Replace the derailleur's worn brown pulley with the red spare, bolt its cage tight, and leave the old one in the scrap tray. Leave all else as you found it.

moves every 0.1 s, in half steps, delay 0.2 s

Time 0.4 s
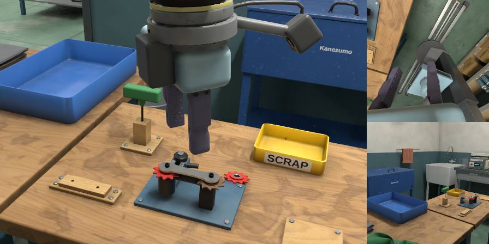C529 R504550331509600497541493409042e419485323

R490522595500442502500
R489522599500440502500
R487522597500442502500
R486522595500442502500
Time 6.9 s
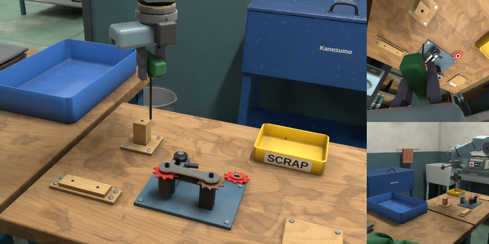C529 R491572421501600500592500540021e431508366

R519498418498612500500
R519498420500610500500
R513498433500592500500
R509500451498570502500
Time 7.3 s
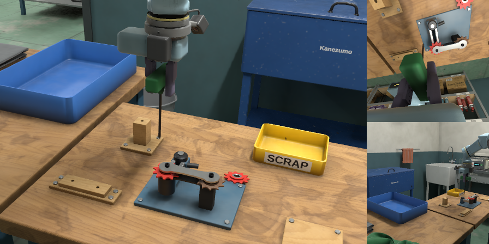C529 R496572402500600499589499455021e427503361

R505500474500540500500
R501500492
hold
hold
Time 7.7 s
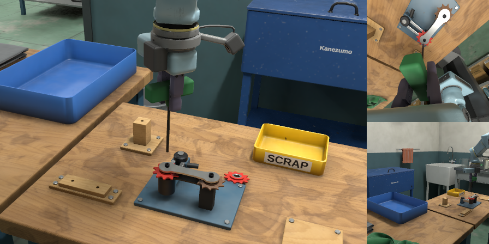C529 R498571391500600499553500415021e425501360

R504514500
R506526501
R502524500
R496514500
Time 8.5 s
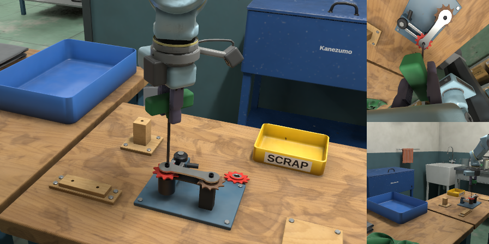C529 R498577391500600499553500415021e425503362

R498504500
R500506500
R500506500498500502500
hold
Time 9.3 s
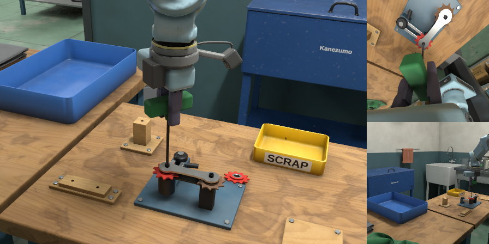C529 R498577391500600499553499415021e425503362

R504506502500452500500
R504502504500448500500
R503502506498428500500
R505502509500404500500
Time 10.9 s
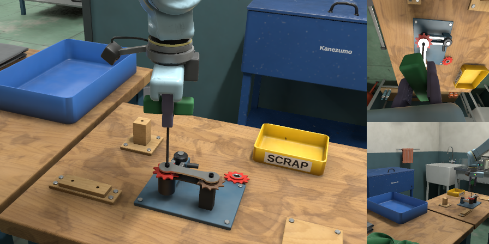C529 R496578396500600501493499600021e437498347

R493502493502394498500
R495502493502396500500
R497502492500394500500
R497502492500392498500
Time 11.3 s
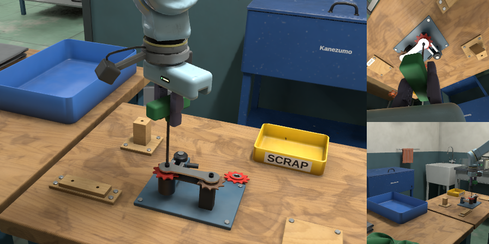C529 R494578395499600501423499564021e440497342

R499502490502394498500
R501502490502396500500
R503502492500396500500
R505502492500400500500
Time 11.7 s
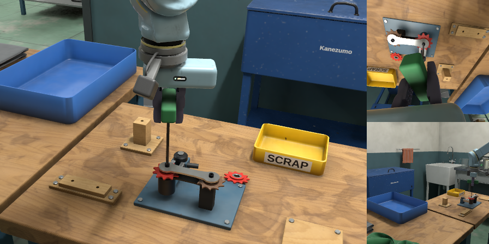C529 R494578393499600500401499488021e442496337

R503502494502436500500
R502502498502478500500
hold
hold
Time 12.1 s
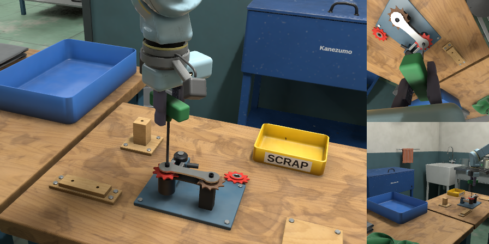C529 R494578391499600500424500435021e445496334

R500494500
R500488500500506500500
R498486502500530500500e498498498
R497488506500558500500
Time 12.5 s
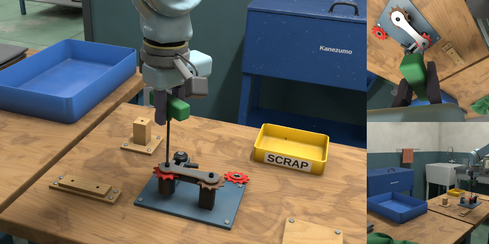C529 R494577391499600500424499435021e445496334

R501490506500582500500
R503490508500596500500
R509492507500606500500
R515496506498606500500
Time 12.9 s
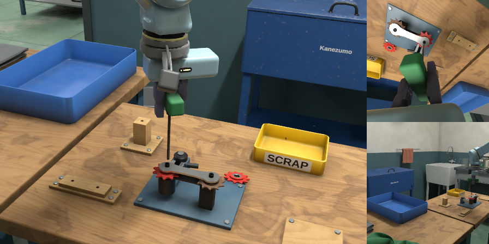C529 R494574392499600501402499479021e444496335

R520498504498608502500
R520500502500608500500
R524498501500612500500
R524498501500612500500
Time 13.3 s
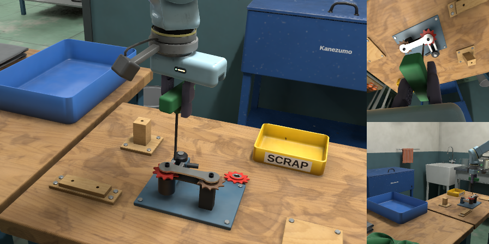C529 R498574394499600501418499557021e442496339

R526498499500610500500
R525498497500612500500
R527498495498614500500
R525498491498610500500
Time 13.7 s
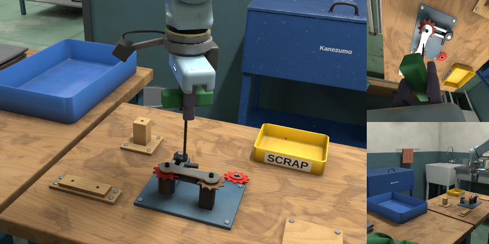C529 R503573393500600501490499600021e441498344

R525498489500612500500
R525500489500612500500
R524498486500612500500
R520498486500610500500
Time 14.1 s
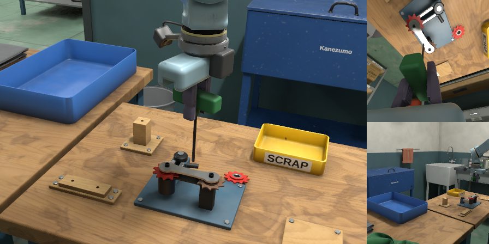C529 R509573391501600500569499573021e441501350

R518498484500610500500
R516500484500612500500
R514498483500612500500e496510520
R512498485500610500500e496512520
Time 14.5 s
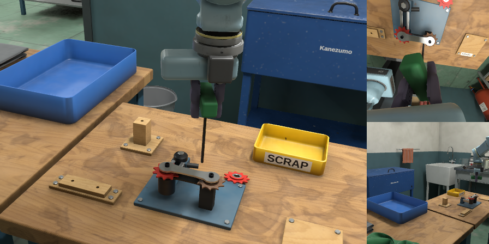C529 R513572388500600499600500496021e440504355

R509498487500598500500e496514522
R505498492500578500500e494512519
R503498494500546500500e497506512
R502500498
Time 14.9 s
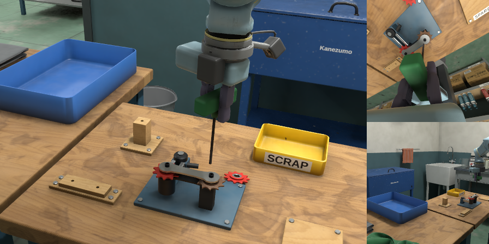C529 R516572385500600499568500427021e439507360

hold
hold
R504510500500500500500
R506520501
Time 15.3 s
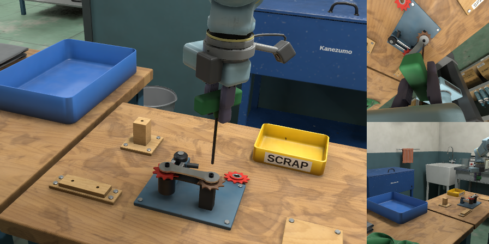C529 R516572385500600499558500419021e439508362

R504522500
R498514500
R496508500
R496504500
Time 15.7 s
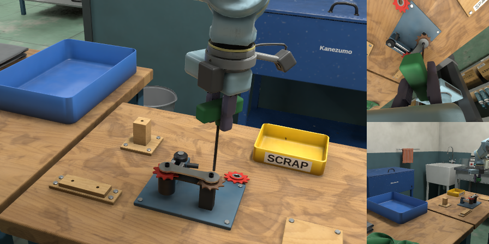C529 R517576385500600499558499419021e440509363

R496504498
R498504500500498500500
R500506502500480500500
R504506502500462500500
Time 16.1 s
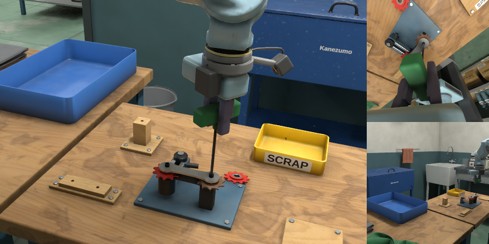C529 R516577385500600499558500419021e439509363

R504502502502454500500
R504502502500446502500
R503502506500426500500
R503502508500402500500
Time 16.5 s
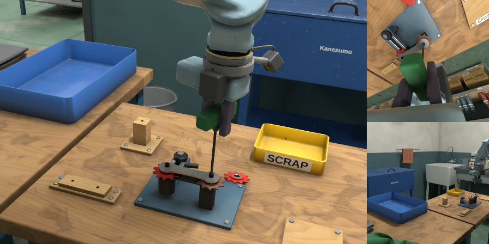C529 R516578385500600500579500439021e441508361

R501502508500390500500
R501502508500390500500
R499502508500390500500
R497502508498386500500
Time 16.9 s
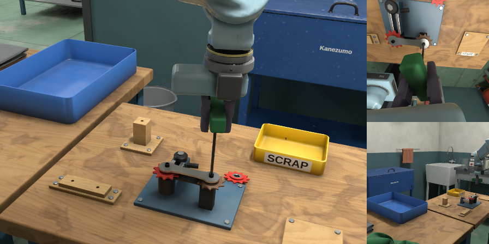C529 R517578387500600500600500508021e444506356

R495502508498392500500
R493502505500392500500
R492502503500388500500
R492502501500388498500
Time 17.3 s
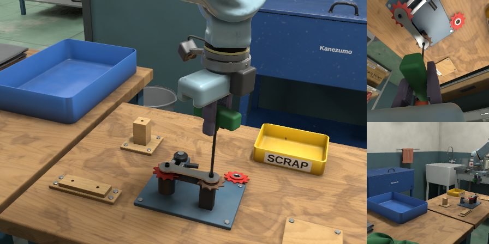C529 R516578389500600500560500580021e447505351

R492502499500390498500
R492502497500390498500
R492502497500390498500
R494502495500390498500
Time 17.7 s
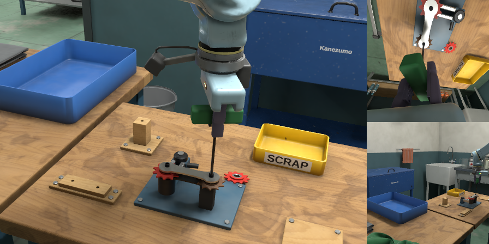C529 R514578390500600501479499598021e449503346

R495502493500396498500
R497502492500394498500
R499502492500394498500
R501502492500396500500e517500470
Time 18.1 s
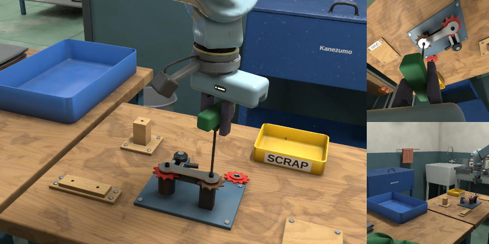C529 R512578388500600501414500550021e451502340

R501502490502396500500
R503502490502392500500
R505502492502394498500
R507502493500394500500
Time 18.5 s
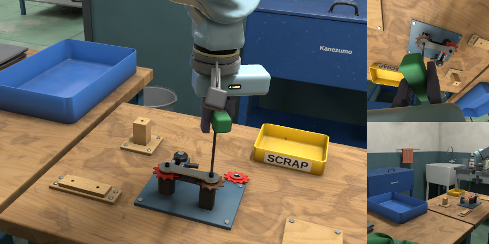C529 R512578386499600501404499472021e455502334

R509502495502394500500
R509502495502398500500
R506502497502416500500
R504502498500454500500
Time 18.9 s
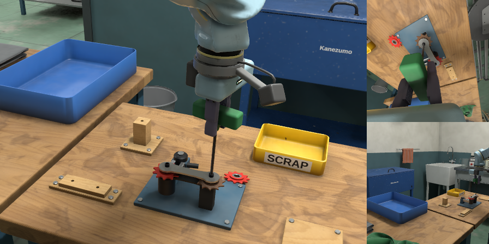C529 R513578385499600500453499412021e458503330

hold
hold
R500494500
R498486502
R493476511500502500500
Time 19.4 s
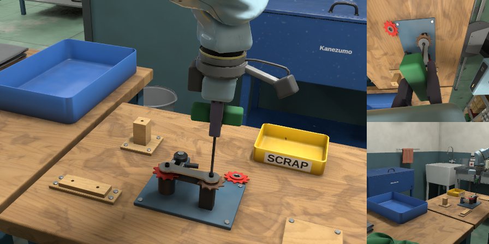C529 R514578384499600500482500402021e460503328

R483474524500504500500
R469486547500504500500
R454498567500506500500
R449504577500506500500
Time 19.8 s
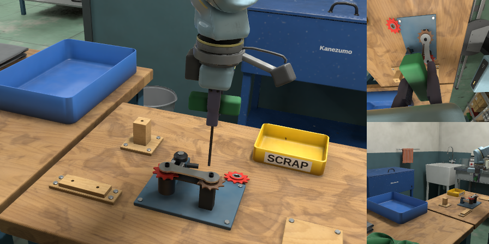C529 R512573387499600500480500402021e459503329

R447504577500506500500
R448504575500506500500
R450506575500506500500
R449506579502506500500
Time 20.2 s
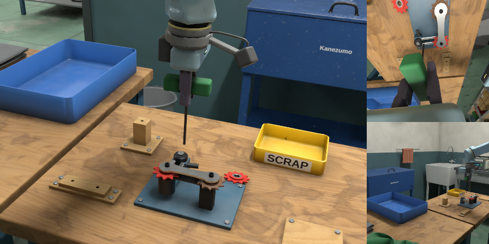C529 R501574403499600500476499403021e456504338

R449506579502506500500
R451508577500506500500
R454512575500506500500
R463514566
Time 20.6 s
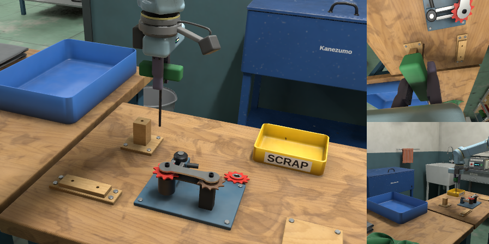C529 R490575420499600500471500404021e453508349

R474512550500502500500
R487508527500502500500
R495504510
hold
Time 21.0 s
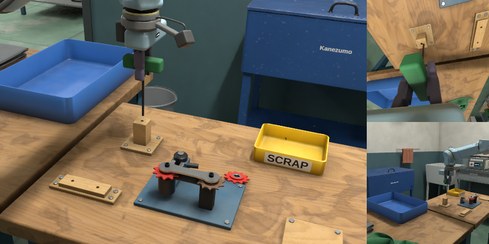C529 R482578434499600500468500405021e451514360

hold
R502508500
R504514498
R504516498
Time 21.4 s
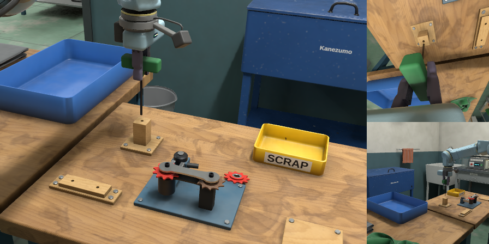C529 R481578435499600500468500405021e451514361

R500510500
R498506502
R498506502
R500508500
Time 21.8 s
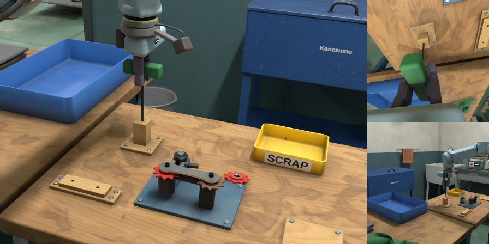C529 R482581435499600500468500405021e452515361

R500508500
hold
hold
hold
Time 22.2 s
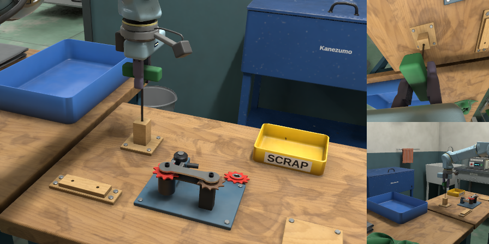C529 R481583435499600500468500405021e452516361

R500516500
R500532500
R500542500e514512500
R500540500
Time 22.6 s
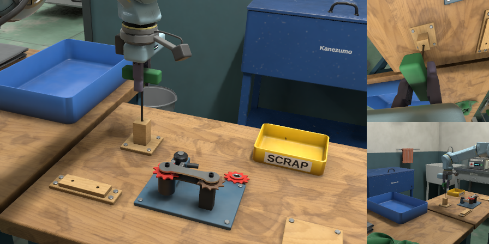C529 R481585435499600500468500405021e452516361

R500534500
R500522500
R500510500
hold
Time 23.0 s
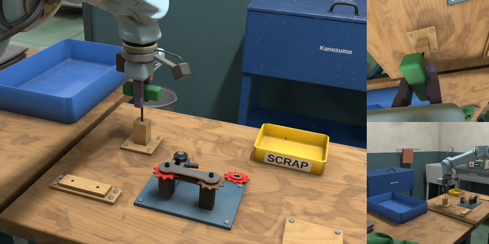C529 R481593436499600500468500405021e455518362

R500500500
hold
R500500500500500500513
hold
hold
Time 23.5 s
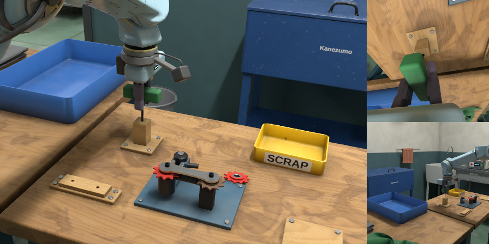C529 R481594436499600500468500405021e455519362

hold
R500500498
R498500496
R498498496
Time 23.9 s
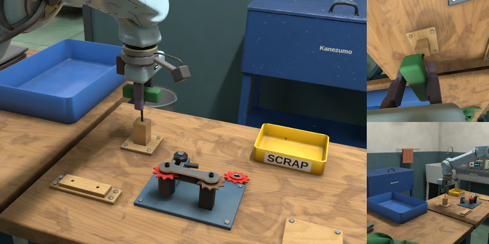C529 R481594436499600500468500405034e455519362

R498486498
R500474498
R500466500
R500462500500506500500
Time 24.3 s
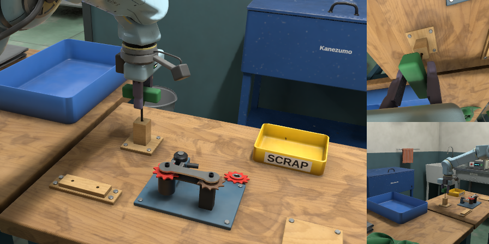C529 R481592435499600500468500405034e455518362

R505456490500532500500
R510452481500562500500
R515470475500584500500
R517494472500598500500
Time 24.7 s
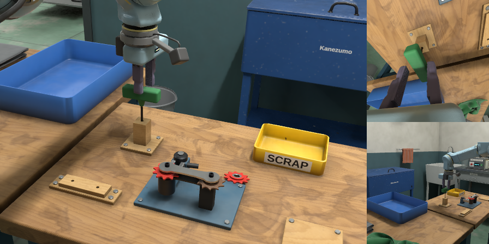C529 R482583433499600500452500412034e453515360

R519506470498604500500
R521508470498608500500
R521510472500608500500
R523512470500612500500
